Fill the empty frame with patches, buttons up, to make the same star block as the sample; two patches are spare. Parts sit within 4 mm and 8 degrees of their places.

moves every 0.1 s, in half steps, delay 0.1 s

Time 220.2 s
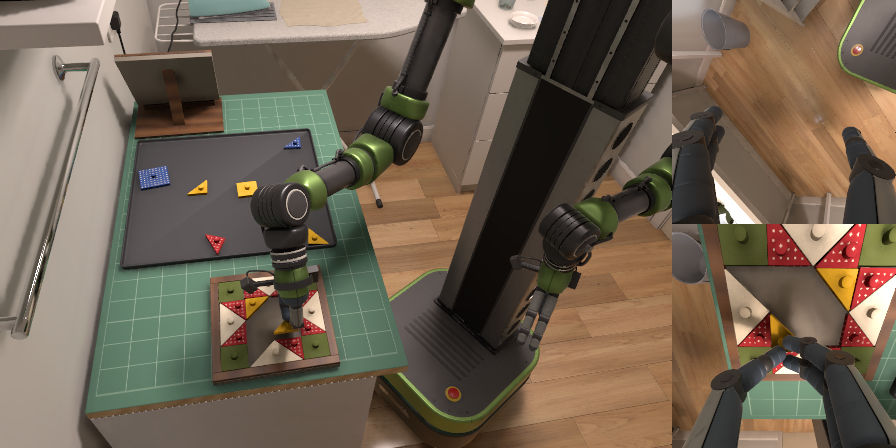C546 R487704381500600500472500596000t500493645i512507647m488505646e535660465 L608714387488590458555541573126t500575645i512426647m488426647e680650440

hold
hold
hold
R501498504
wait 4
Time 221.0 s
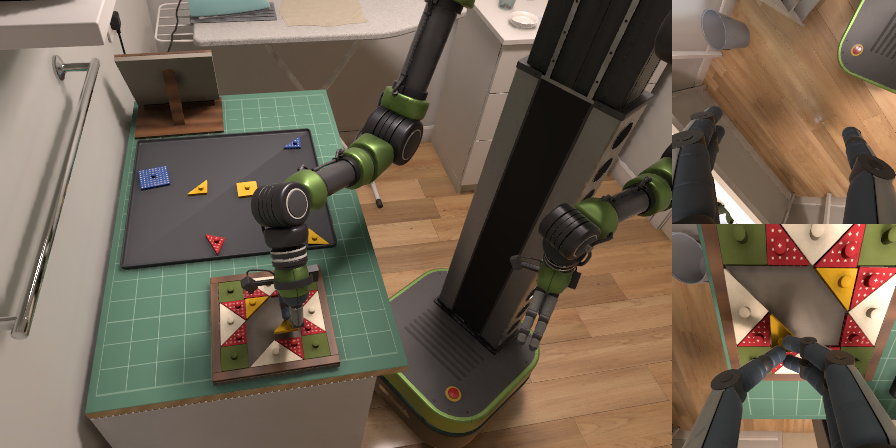C546 R487704381500600500472500596000t500493645i512507647m488505646e535660465 L608714387488590458555541573126t500575645i512426647m488426647e680650440

R500508500
R500516500
R502522500
R502522500
R504518499
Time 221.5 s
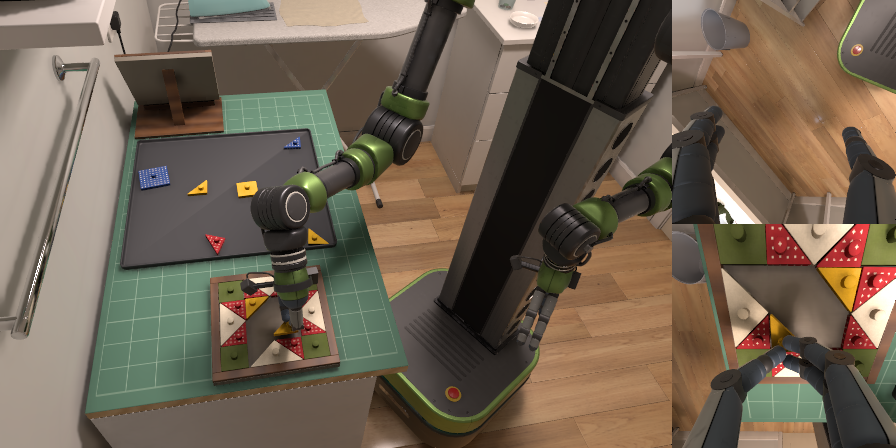C546 R487706381500600500472500596000t500493645i512507647m488505646e535660466 L608714387488590458555541573126t500575645i512426647m488426647e680650440

R506514499
R508510500
R506508499
R504504501t500500499i500499499m500501500
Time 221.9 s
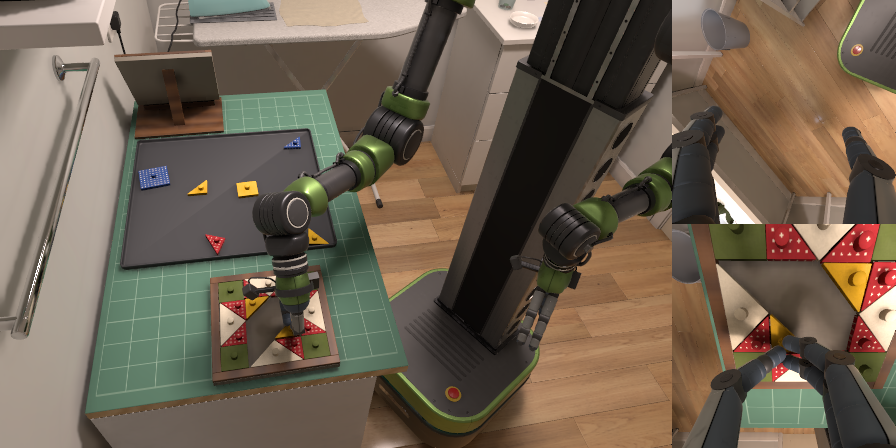C546 R488708381500600500472500596000t500493645i512507647m488505646e535661466 L608714387488590458555541573126t500575645i512426647m488426647e680650440

Rt500496500i500503499m500505500
Rt500493501i500505500m500507501
Rt500493501i500506500m500507501
hold
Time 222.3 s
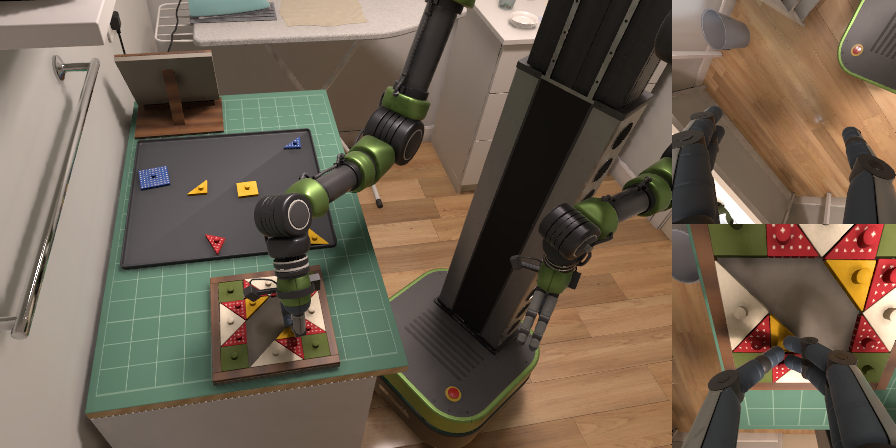C546 R488709381500600500472500596004t500489645i512510646m488510646e536661466 L608714387488590458555541573126t500575645i512426647m488426647e680650440

Ri500502500
hold
hold
R502488502
R502476502500498500500
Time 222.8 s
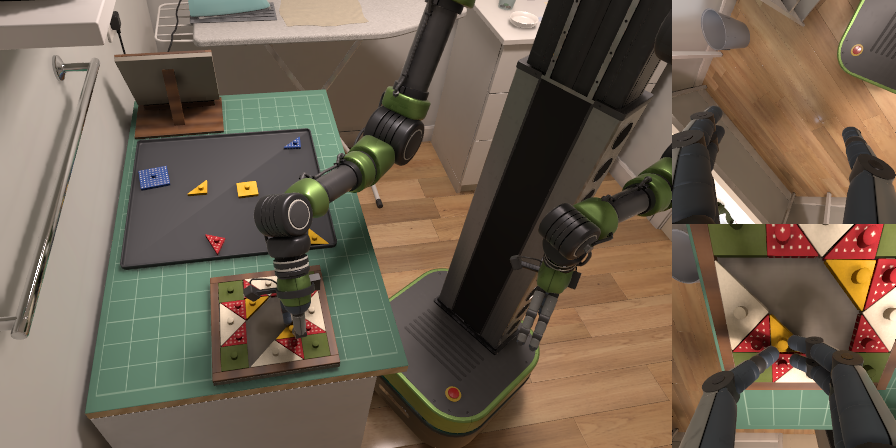C546 R488709381500600500472500596010t500486645i512513646m488513647e536661466 L608714387488590458555541573126t500575645i512426647m488426647e680650440

R509470504
R521472506500494500500
R535486509500492500500
R545500511500490500500
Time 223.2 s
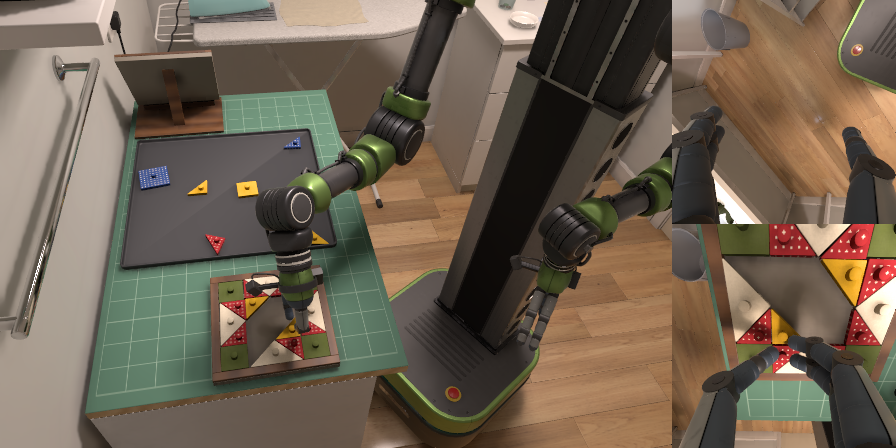C546 R491705381500600500470500595010t500486645i512513646m488513647e537661466 L608714387488590458555541573126t500575645i512426647m488426647e680650440

R539508510500490500500
R527508507
hold
R508502502
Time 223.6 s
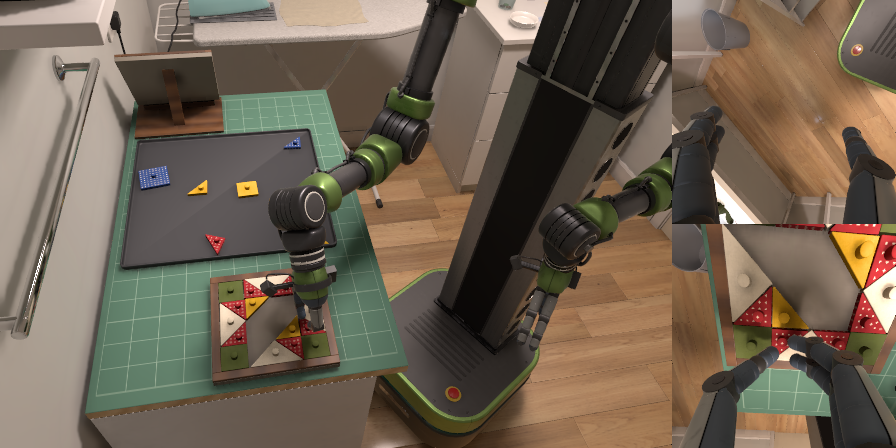C546 R496706382500600500466500594010t500486645i512513646m488513647e539662468 L608714387488590458555541573126t500575645i512426647m488426647e680650440

hold
hold
hold
R502502502
R502504502
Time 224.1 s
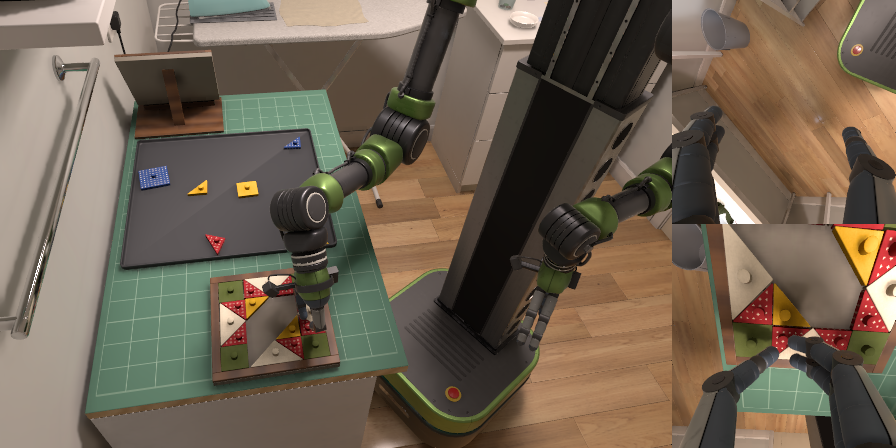C546 R496706382500600500466500594010t500486645i512513646m488513647e539663468 L608714387488590458555541573126t500575645i512426647m488426647e680650440

R502508502
R500512502
R500512502
R500512502
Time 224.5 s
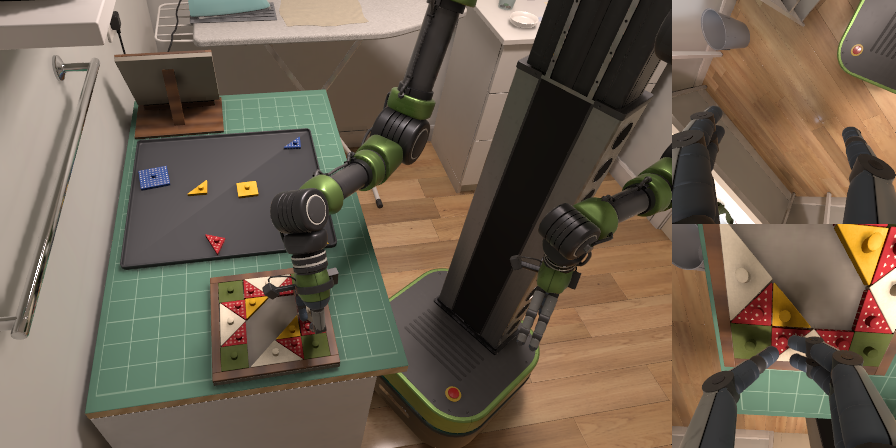C546 R496708382500600500466500594010t500486645i512513646m488513647e539663469 L608714387488590458555541573126t500575645i512426647m488426647e680650440

hold
hold
hold
Rt500504500i500496500m500496500
Rt500505500m500495500
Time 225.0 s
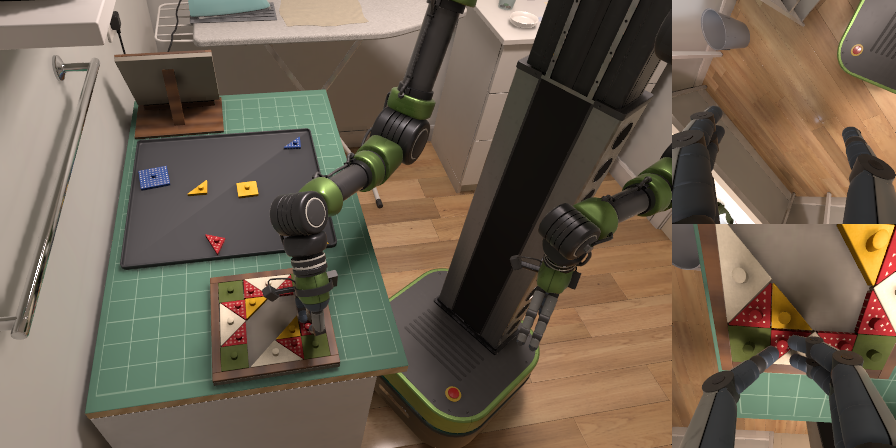C546 R496709382500600500466500594010t500486645i512513646m488513647e539663469 L608714387488590458555541573126t500575645i512426647m488426647e680650440

Ri500496500
Rt500505500i500495500m500495500
Rt500505500i500495500m500495500
Rt500502500i500499500m500498500
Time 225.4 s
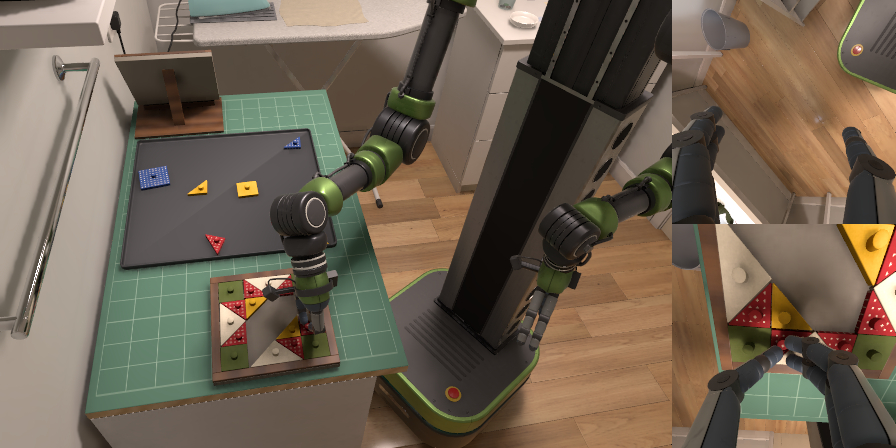C546 R496709382500600500466500594000t500491646i512509647m488507647e539663469 L608714387488590458555541573126t500575645i512426647m488426647e680650440

Rt500502499i500498499m500499499
Rt500503498i500498498m500499499
Rt500505498i500495498m500497499
hold
hold
Rt500502499i500497499m500499500
hold
R500500502
R498500502
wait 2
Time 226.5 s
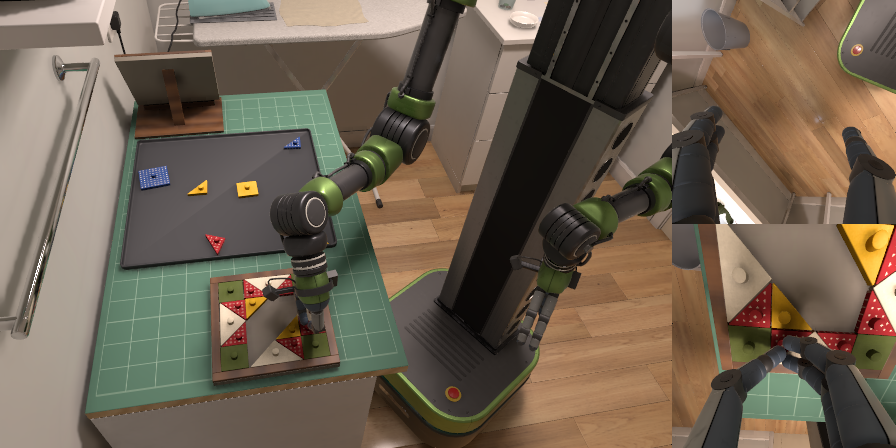C546 R496709382500600500466500594000t500493645i512507646m488504646e539663469 L608714387488590458555541573126t500575645i512426647m488426647e680650440

Rt500500499i500499500m500502500
Rt500496500i500503500m500506500
Rt500493500i500505500m500508500
Rt500493501i500506500
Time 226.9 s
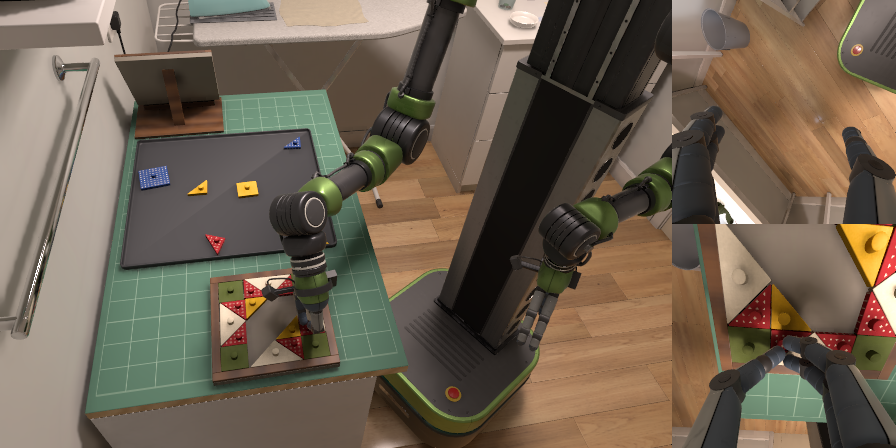C546 R495709382500600500466500594001t500490645i512509646m488508646e539663469 L608714387488590458555541573126t500575645i512426647m488426647e680650440

Rt500495501m500505501
hold
hold
R502486500
R500474502
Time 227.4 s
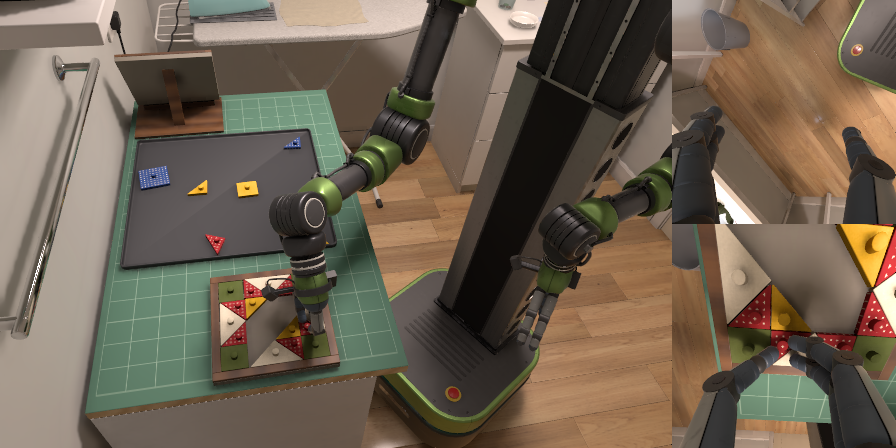C546 R495709382500600500466500594010t500486646i512513646m488513647e539663469 L608714387488590458555541573126t500575645i512426647m488426647e680650440

R494462509500502500500
R488456520500506500500
R472456541500516500500
R455462565500526500500
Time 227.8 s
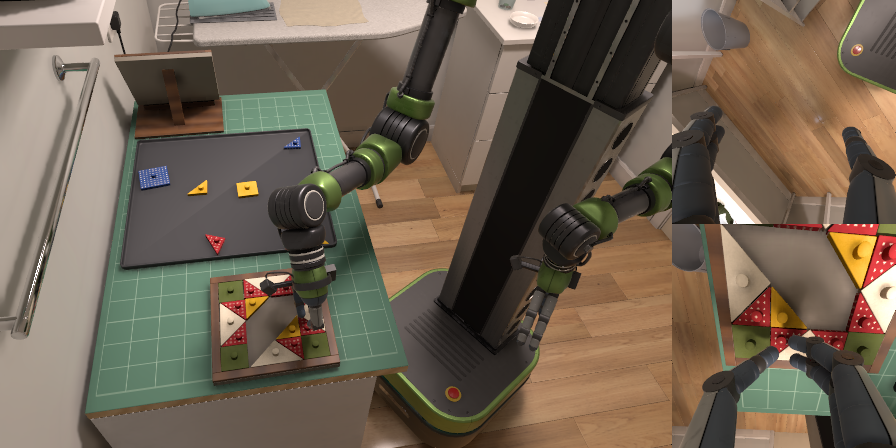C546 R494704384500600500467500594010t500486646i512513646m488513647e539663469 L608715387488590458555541573126t500575645i512426647m488426647e680650440

R435470593500540500500
R419480615500548500500
R407488631500556500500
R404494636500560500500
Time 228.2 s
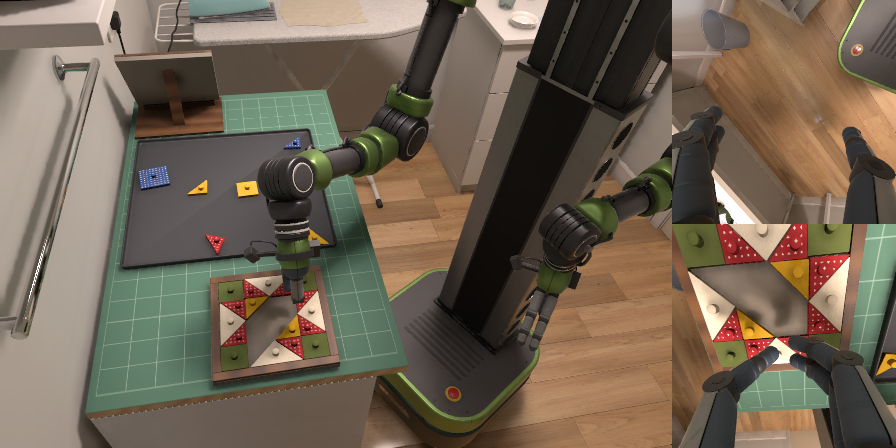C546 R484699398500600500488500599010t500486646i512513646m488513647e540665477 L608714387488590458555541573126t500575645i512426647m488426647e680650440

R402498640502562500500
R402500640502564500500
R400500639502564500500
R400500639502564502500
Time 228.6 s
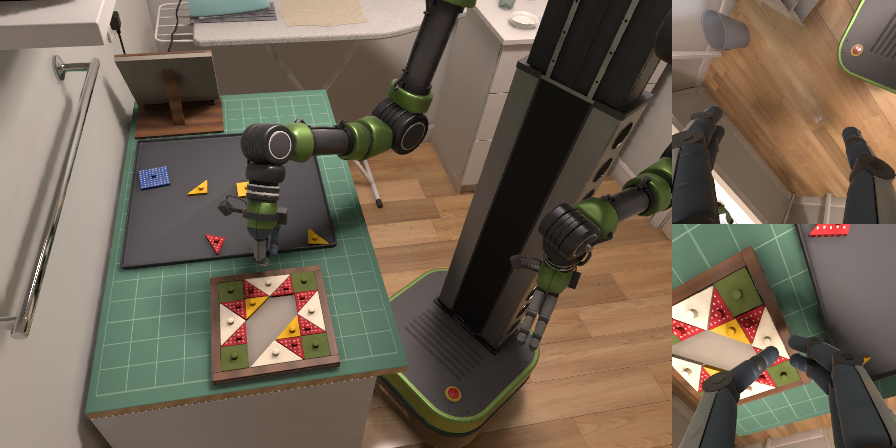C546 R468699419501600499522500598010t500486646i512513646m488513647e540666484 L608714387488590458555541573126t500575645i512426647m488426647e680650440

R400498639502564502500
R399500641502564502500
R399508641502564502500
R400516639502562500500
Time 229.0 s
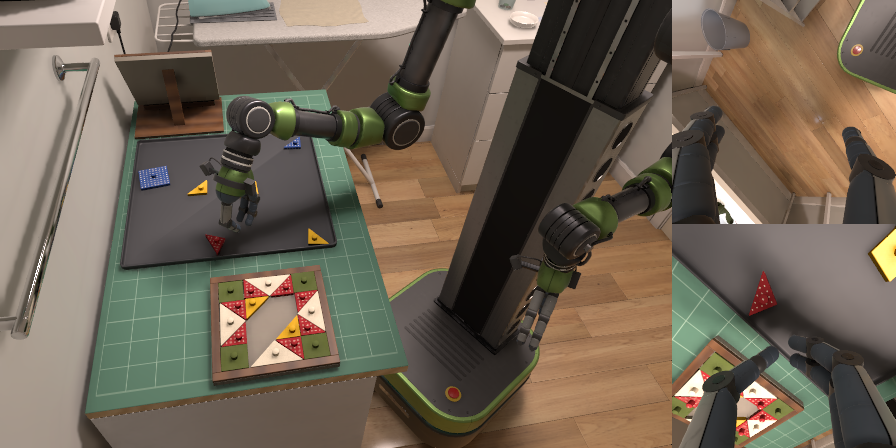C546 R452699441500600499554500584010t500486646i512513646m488513647e538666488 L608714387488590458555542573126t500575645i512426647m488426647e680650440

R402526636502560500500
R406530630502556500500
R416532618502550502500
R425528604502544502500
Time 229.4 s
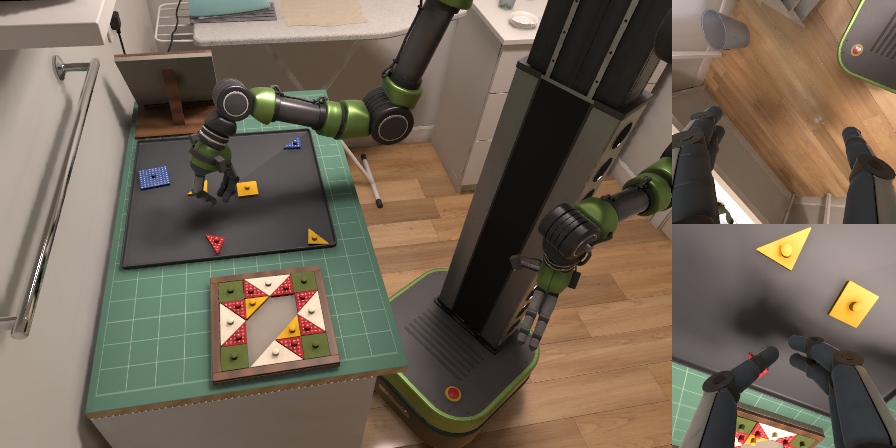C546 R436703463501600499578500562010t500486646i512513646m488513647e532665491 L608714387488590458555542573126t500575645i512426647m488426647e680650440

R441524582502534502500
R455520563502526502500
R472514541502516502500
R483510525502510502500
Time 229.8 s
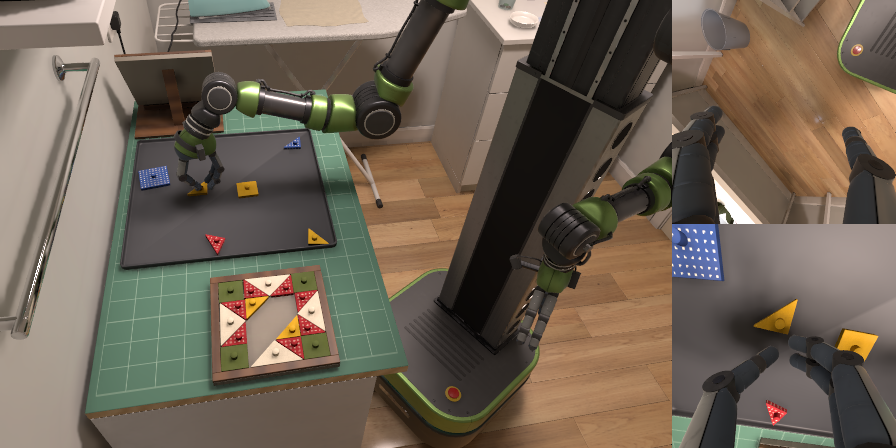C546 R427707476500600499588500547010t500486646i512513646m488513647e527663493 L608714387488590458555542573126t500575645i512426647m488426647e680650440

hold
hold
hold
hold
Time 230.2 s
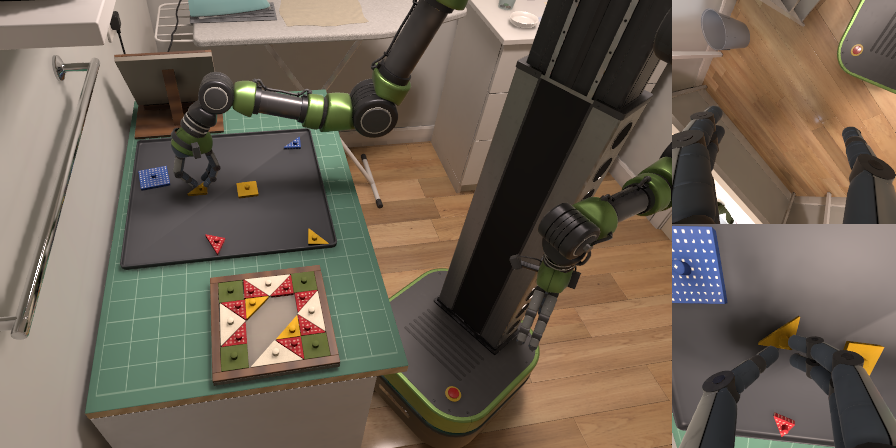C546 R425708478500600500590500544010t500486646i512513646m488513647e527663493 L608714387488590458555541573126t500575645i512426647m488426647e680650440

hold
hold
R504498499
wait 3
R504506499
R504512499
R504516499
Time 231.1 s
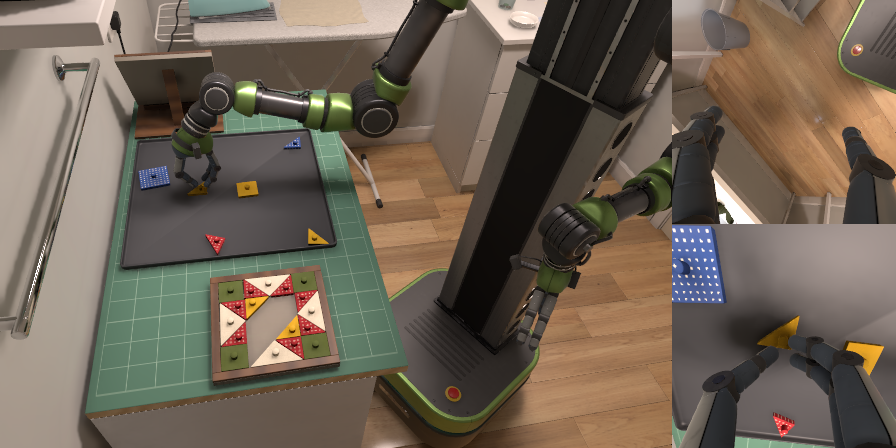C546 R426709478500600500590500544010t500486646i512513646m488513647e527663493 L608714387488590458555542573126t500575645i512426647m488426647e680650440

R502514498
hold
hold
hold
